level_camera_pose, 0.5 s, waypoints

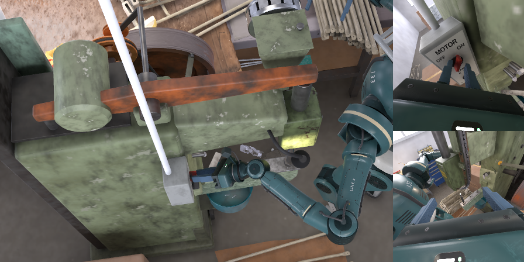R 295 1598 1135, -40 34 -85, -90 5 44, 110. L -140 1744 625, -92 38 6, 29 59 75, 28. Camera 2882, -8 91 41, 100 8 0
R574900534460534415410505544110 L465936406408538506529559575028

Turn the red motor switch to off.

L465936406408538506529559575002
